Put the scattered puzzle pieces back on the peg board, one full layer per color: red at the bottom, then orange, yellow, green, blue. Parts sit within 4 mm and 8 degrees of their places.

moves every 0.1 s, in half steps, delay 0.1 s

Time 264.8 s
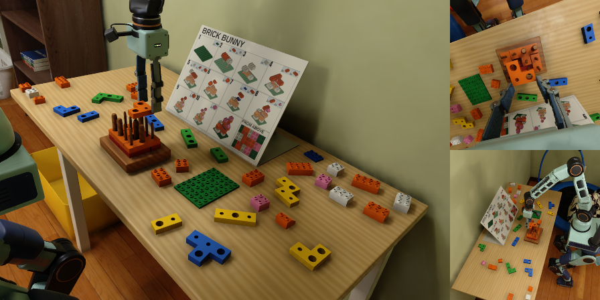C532 R454595460500600500437499577058e425469400

R500502500
hold
hold
hold
R501506502
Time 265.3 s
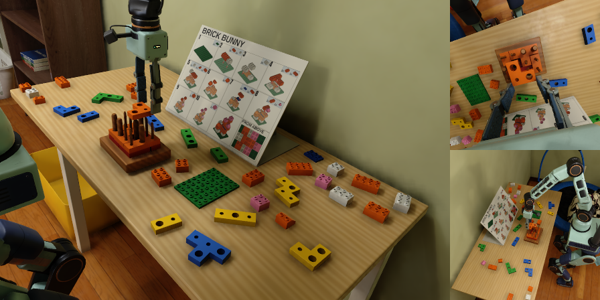C532 R454596460500600500436500577058e425470400

R499510503
R498512501
R500512500
R500514500
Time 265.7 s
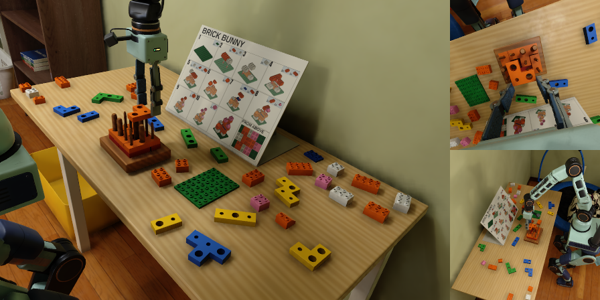C532 R454598461500600500436500577058e426470401

R500516500
R500520500
R500526500
R500534500
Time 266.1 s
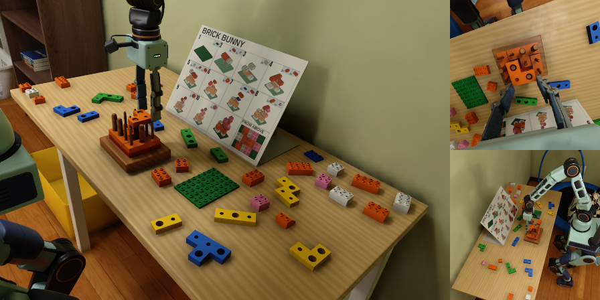C532 R454602461500600500436500577058e428471403

R500540500
R499538498
R499528498
R500518500
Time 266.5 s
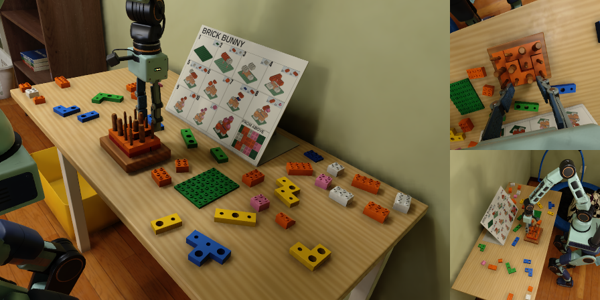C532 R454610461500600500436500577058e432475407

R500512500
hold
hold
hold
R500500500500500500510
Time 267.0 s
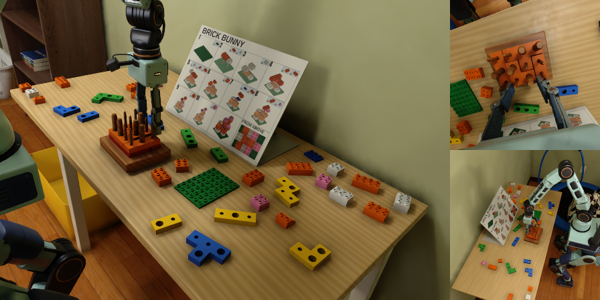C532 R454613461500600500436500577058e433476408

R500500500500500500509
hold
hold
R500492500
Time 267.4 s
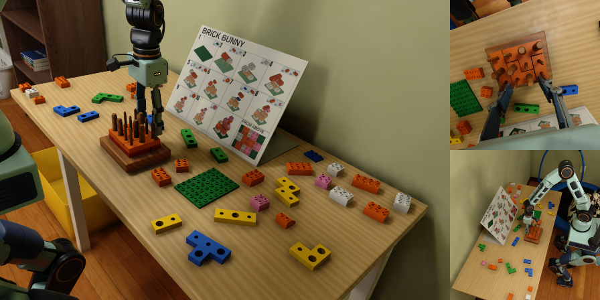C532 R454613461500600500436500577067e433476408

R500478500
R500458500
R500438500
R502432496500500500476e474476464
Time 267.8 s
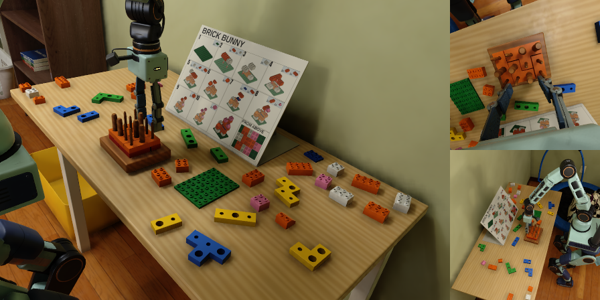C532 R454608461500600500436500577067e431474406

R506440487
R514462468498502501500
R524480446498504501500
R530494426500504500500
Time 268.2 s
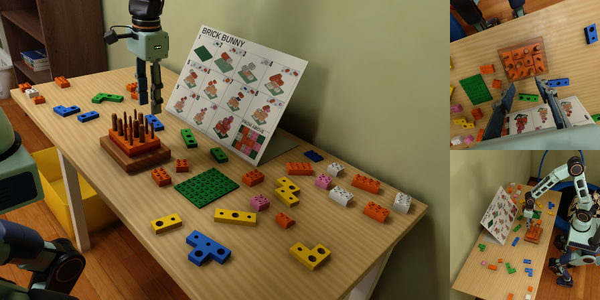C532 R455595457500600500437500577047e424469398

R536500413500506500500
R537500403500506500500
R538500405500506500500
R538500405498506501500
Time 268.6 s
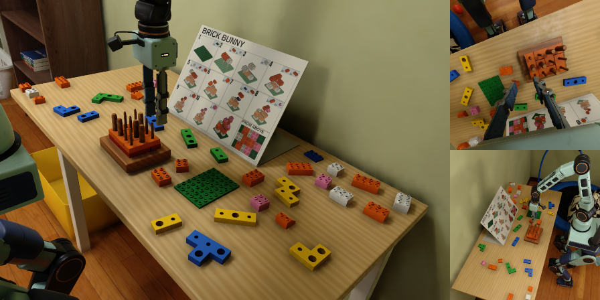C532 R463595439500600501440499580043e420466390

R538502405498506501500
R538508405498506501500
R537516406499506498500
R535532411499506498500
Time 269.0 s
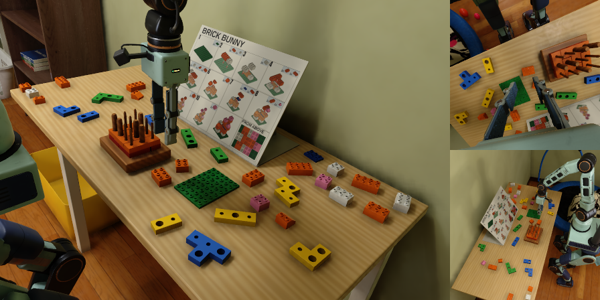C532 R471595418499600501443499582043e419465384

R532546418
R532556422497504499500
R530562426497506499500
R524554439
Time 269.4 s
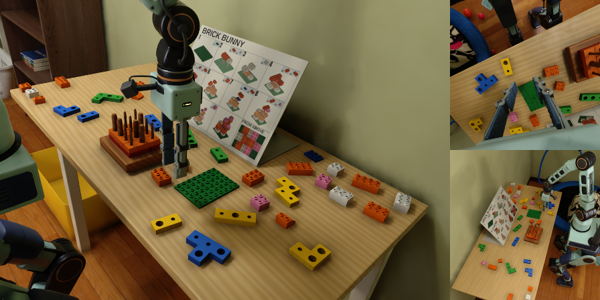C532 R479605400499600501446499584043e427467380

R517536459499502498500
R510520478
R505510490
R501504497500500500500
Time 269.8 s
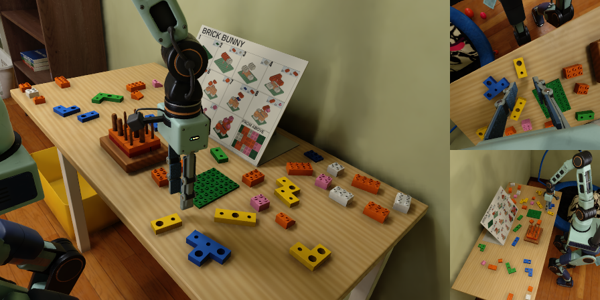C532 R483613390500600500448500586043e435471376

hold
hold
hold
R500504500
R501510497499502498500
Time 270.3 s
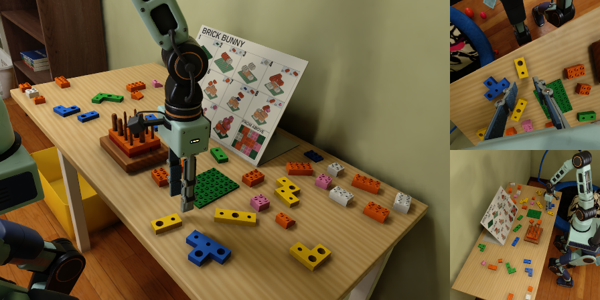C532 R483614389500600500448500586043e436472376

R499524498
R500536500
R500544500
R500542500500500500494
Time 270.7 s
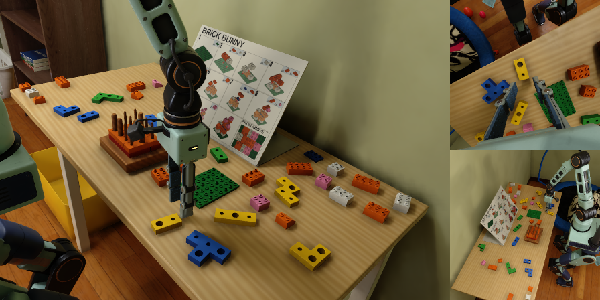C532 R483619389500600500449500586043e440474377

R500528500
R500512500
R500504500
hold
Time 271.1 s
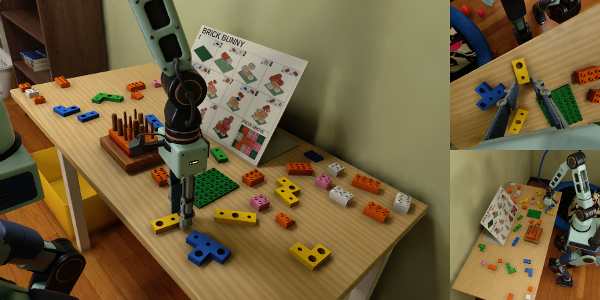C532 R483625389500600500449500586037e445477378

hold
R500500500500500500483
hold
hold
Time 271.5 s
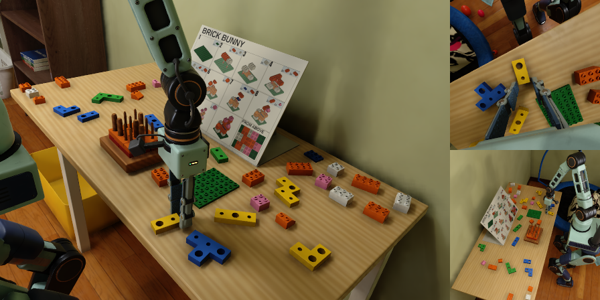C532 R483625389500600500449500586034e445477378

hold
hold
hold
R500490500
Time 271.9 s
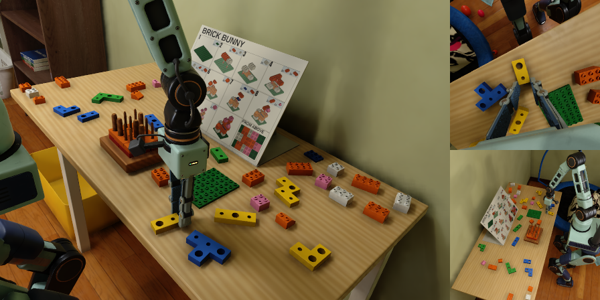C532 R483625389500600500449500586028e445477378

R498474501
R497450507e458474488
R496432516500498500500
R489422537
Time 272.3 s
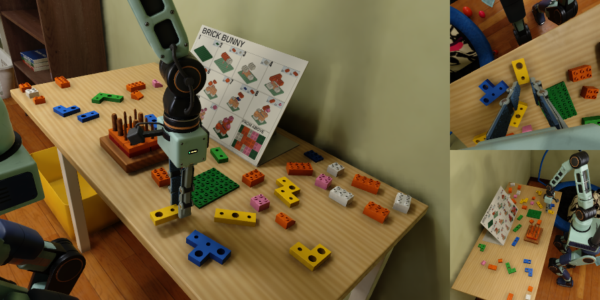C532 R482618390501600500449501586028e440474377

R482420555501496502500
R477426570501494502500
R475434578501494502500
R473448586500494500500
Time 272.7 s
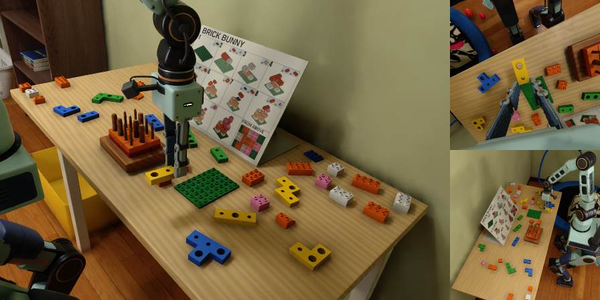C532 R478601403501600500446500584028e425467380

R469460591500494500500
R467478597501494502500
R466490602501494502500
R464500603501494502500
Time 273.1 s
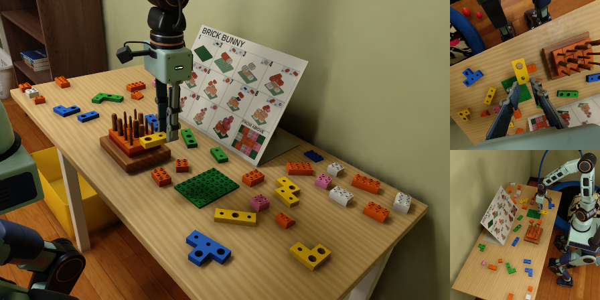C532 R471593423500600499442501582028e418465385

R466500602501492502500
R468502594501494502500
R471504588503494501500
R479510562
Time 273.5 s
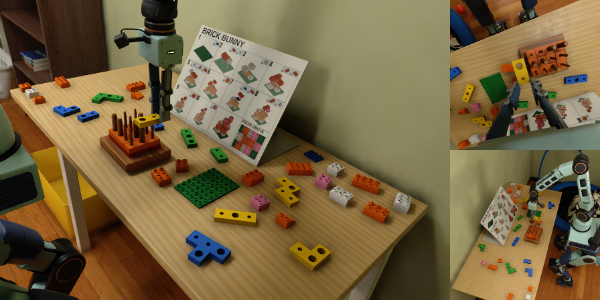C532 R464593445500600499438500579028e422467392

R488514535502498499500
R495514515
R497510507
hold
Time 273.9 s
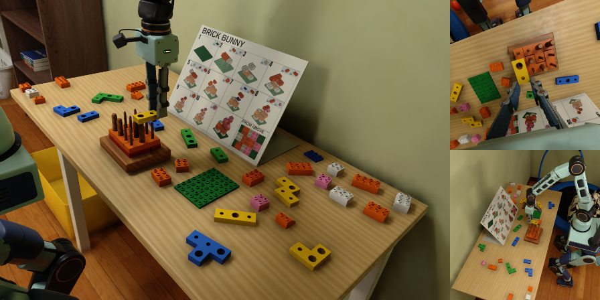C532 R461596452500600500437500578028e425469396

R500502500
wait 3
R500504500
R503508501500498500500
R503510501
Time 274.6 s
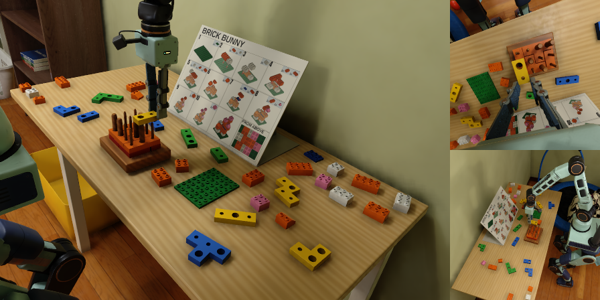C532 R461597452500600500437500578028e426469397

R500510500
R498512501
R500514500e514506501
R500518500
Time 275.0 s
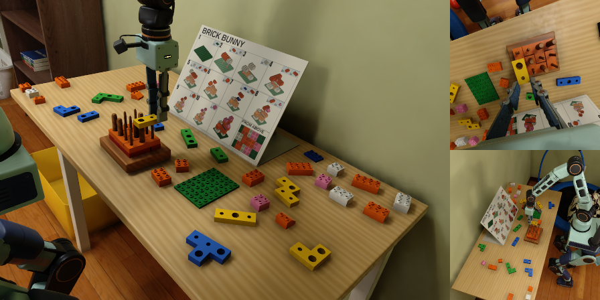C532 R461599452500600500437500577028e427470398

R499522498
R498530501
R500534500
R502532499
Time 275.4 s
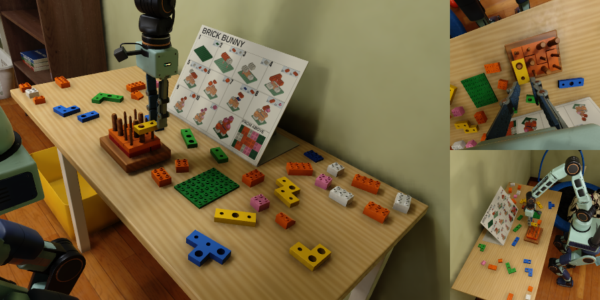C532 R461604452500600500437500577028e431472399

R500524500
R500516500
R499510498
hold
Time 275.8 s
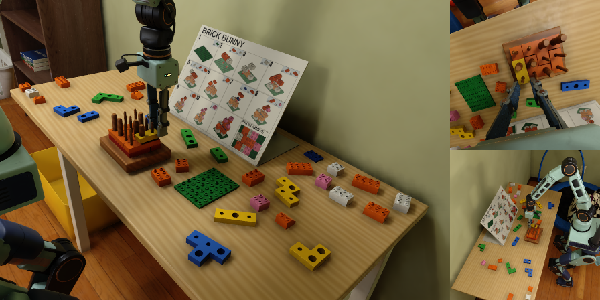C532 R462610452500600500437500577028e434474402

hold
hold
R501500502500500500510
R501500502500500500509
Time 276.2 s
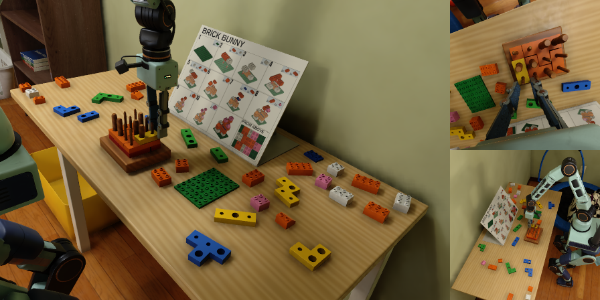C532 R461610452500600500437500577028e434474402

hold
hold
R500492500
R500478500
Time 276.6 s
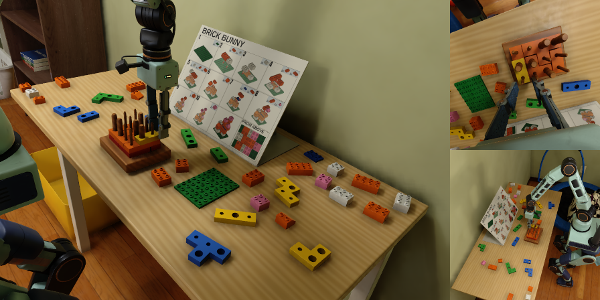C532 R462610452500600500437500577037e434474402

R500458500
R502438499
R507436491
R518448480
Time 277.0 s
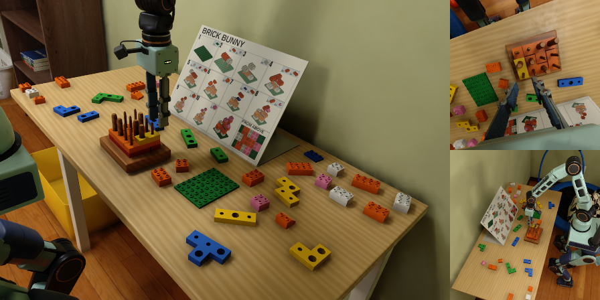C532 R462600452500600500437500577037e429471398

R536470462498500501536
R555486444
R567498429
R571500424501498502500
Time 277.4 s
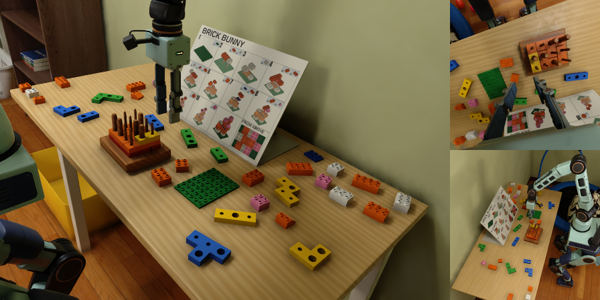C532 R471594442500600500436500577052e426468393

R572500422
R572502422
R575502422499500498500
R573500423e529512466
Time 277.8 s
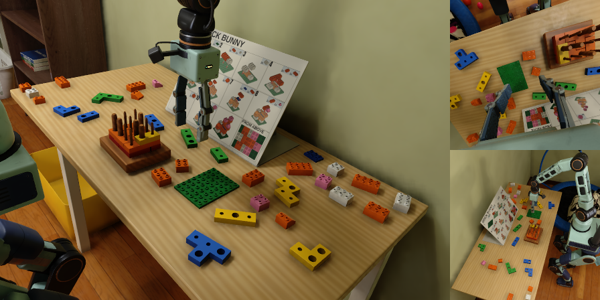C532 R486594425499600500436499577073e430469387

R570500423499498498500
R574500421
R573504423
R571510424
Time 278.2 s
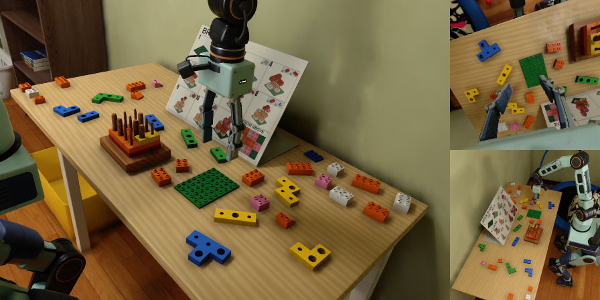C532 R500594410500600500435500576073e437472379

R573518423499498498500
R570528425
R568536426
R567540429
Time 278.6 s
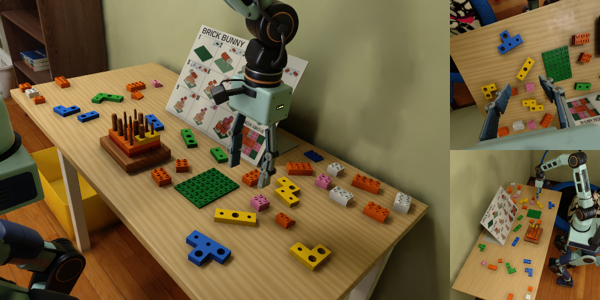C532 R517599392499600500434500575073e447479373

R569542428
R569542428502498499500
R566540428
R562538432
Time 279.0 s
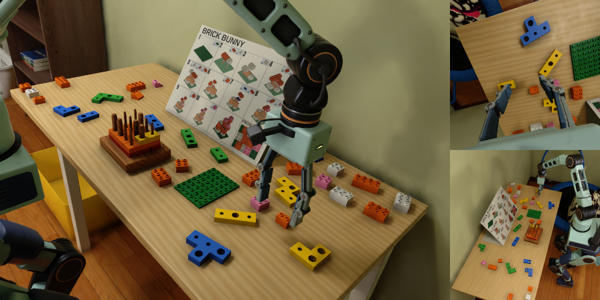C532 R532608376499600501434499575073e458490366

R551532446
R534522463
R517510482
R508502493e502506492
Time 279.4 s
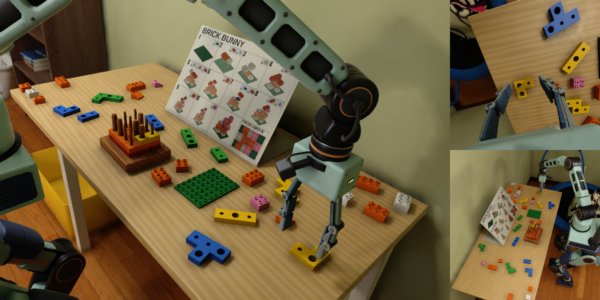C532 R542614365499600501434499575073e466501361

R503502498
R500502500499500498500
hold
hold
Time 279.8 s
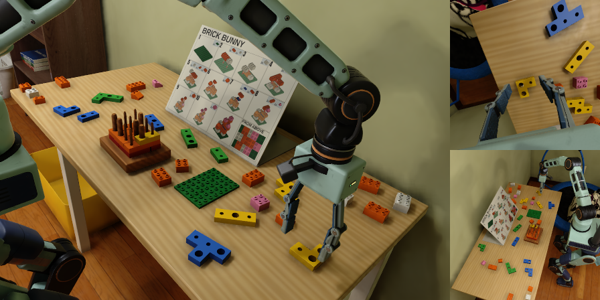C532 R542614365500600500433500575073e466502360

hold
R501504497500498500500
R501510497
R501522497
R500534500
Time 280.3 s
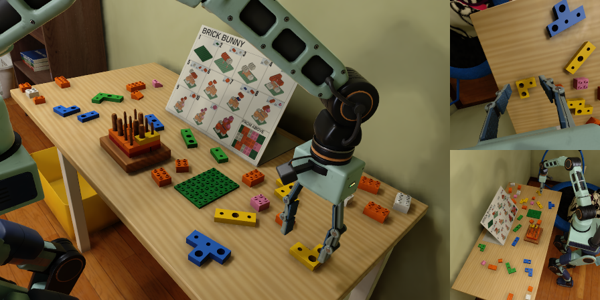C532 R542615364500600500433500574073e466502360

R500540500
R498540501500500500494
R500528500
R500512500
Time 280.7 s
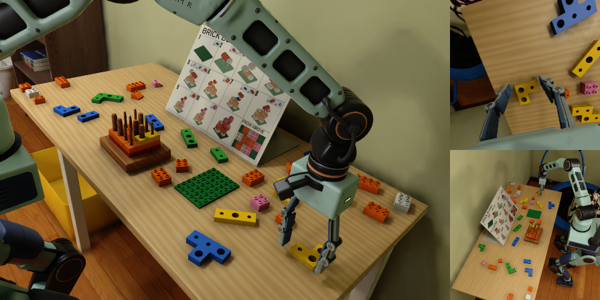C532 R542623364500600500433500574073e469506360

R500504500
hold
R500500500500500500482
R500500500
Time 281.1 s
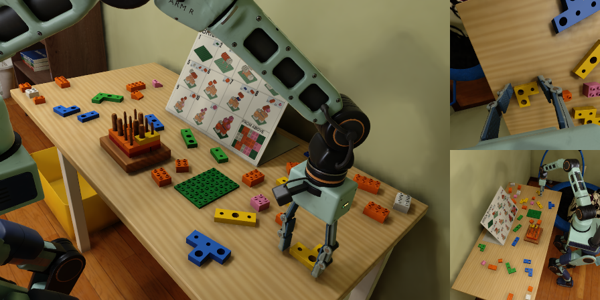C532 R542625364500600500433500574067e469507360

hold
hold
hold
hold
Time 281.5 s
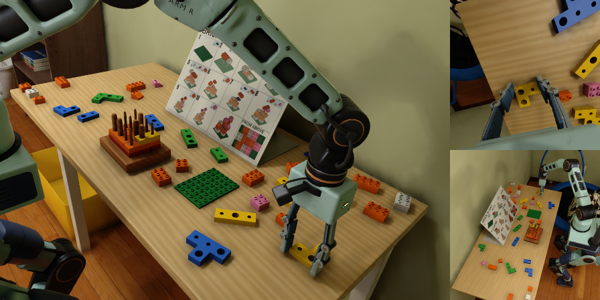C532 R542625364500600500433500574057e469507360

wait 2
R500490500
R498474501
R494450506500502500500
R487430513500506500500
R470420527498512501500
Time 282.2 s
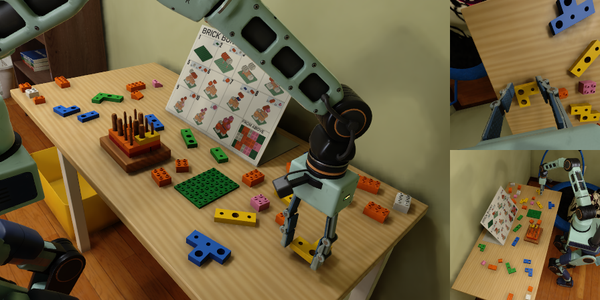C532 R542619365500600500433500574057e467503360

R453420542498520501500
R442424551501524502500
R437430554501526502500
R433444559499528503500
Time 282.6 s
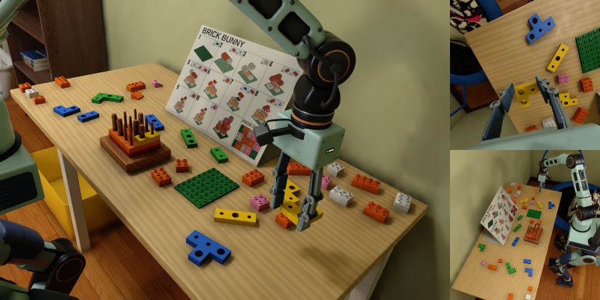C532 R533602373501600500444501583057e457488366

R427456565499530503500
R422474568501532502500e446456530
R418488570501534502500e449462528
R420498572499534503500e453470531
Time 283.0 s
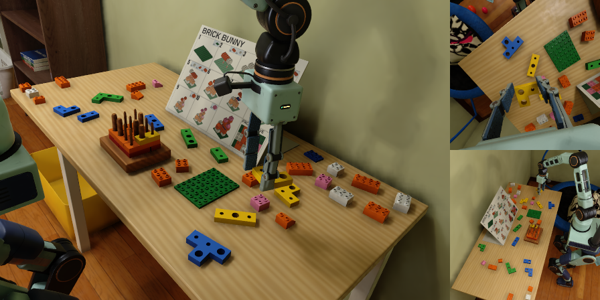C532 R517592387501600500464501593057e444476374

R419500575499534503500
R420500572501532502500
R420498572500534500500
R418498570500534500500
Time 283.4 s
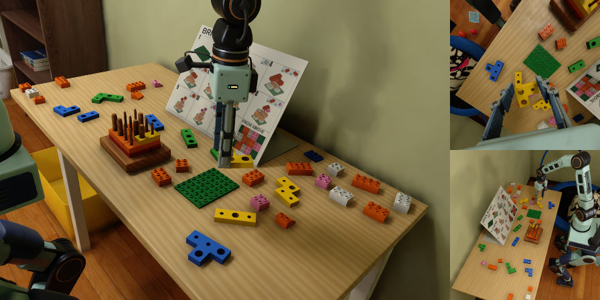C532 R500592403500600500488500599057e433470381

R420500569501534502500
R420500572501534502500
R420500572501534502500
R418500570500534500500
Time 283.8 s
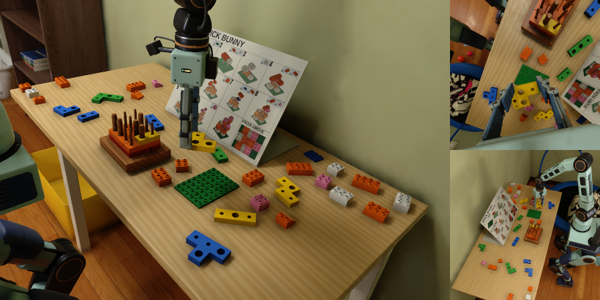C532 R482592418500600500514500599057e423466387

R420500572500534500500
R420498572501534502500
R420500569501534502500
R420500572501534502500
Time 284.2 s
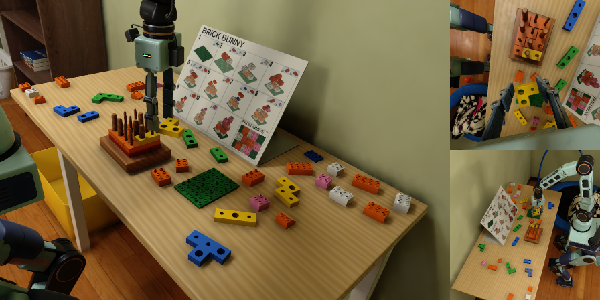C532 R466592432501600499536500593057e415464391

R421500571500534500500
R420500572500534500500
R420502572501534502500
R429508564501530502500
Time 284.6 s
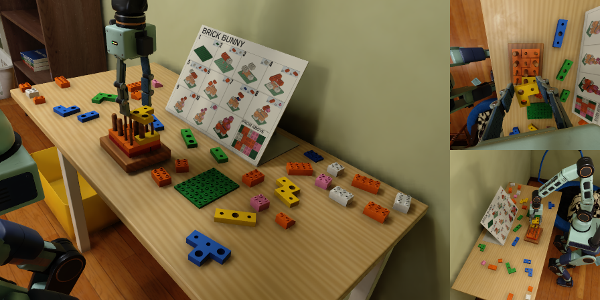C532 R446592450501600499561500579057e411464395

R438514556501528502500e509508527
R459516536503518501500
R479514520503510501500
R489510509
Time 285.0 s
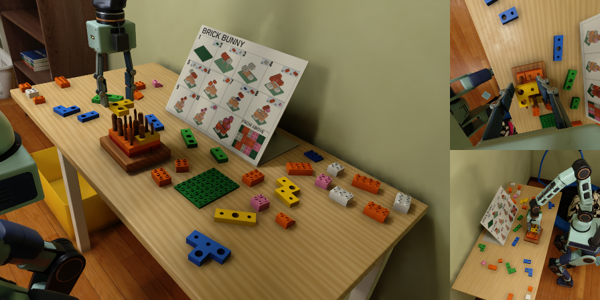C532 R433595461500600500575500566057e412466401

R498506504500502500500
hold
hold
hold
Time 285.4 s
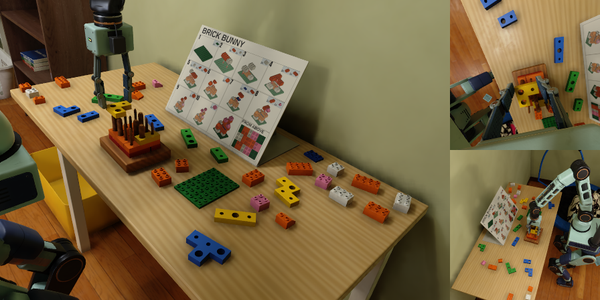C532 R432596463500600500576500565057e413466402

R500504500
R501508502
R501512502
R500512500
R499512498
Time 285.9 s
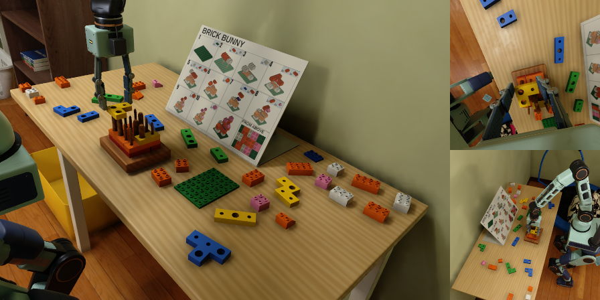C532 R432598463500600500576500565057e413467403

R500512500
R500518500
R500524500
R500530500
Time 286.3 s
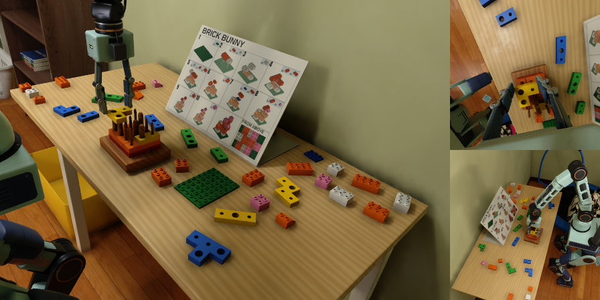C532 R432601463500600500576500565057e415468405

R500534500
R500530500
R500524500
R499516498
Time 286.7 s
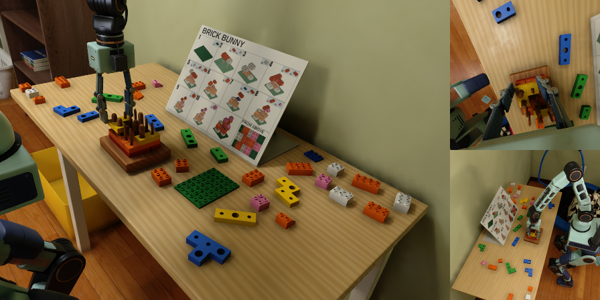C532 R432608463500600500576500565057e418470410

R499510498
hold
hold
hold
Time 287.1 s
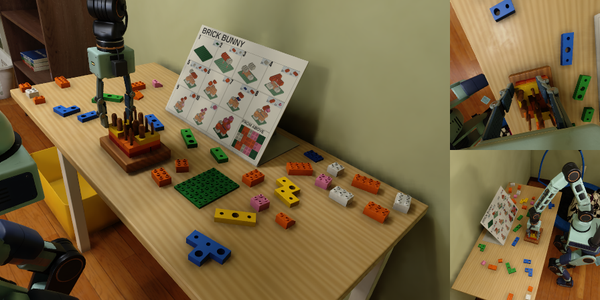C532 R432610463500600500576500565057e419471411

R500500500500500500510
R500500500500500500509
hold
hold
R501492502
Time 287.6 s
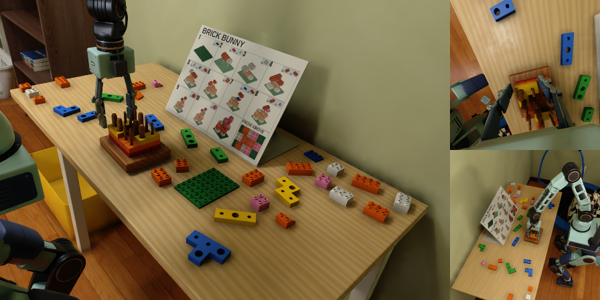C532 R432610463500600500576500565067e419471411

R501478502
R500458500
R500438500
R511436496498502501476
